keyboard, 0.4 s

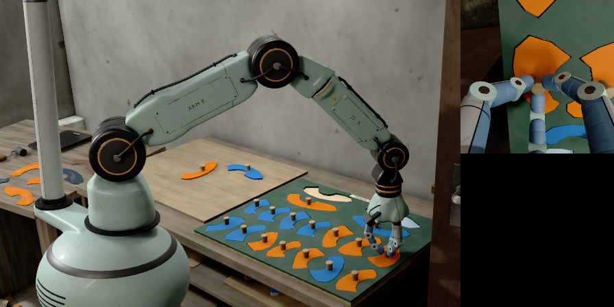R 333 780 1334, 2 100 0, -32 0 95, 12, tips 0 -13 146, 13 7 146, -12 7 146. Base. Camera 817, -2 36 93, 100 6 0

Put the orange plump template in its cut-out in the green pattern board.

> z7 thumb 0 -8 2 index 8 6 3 middle -10 5 4
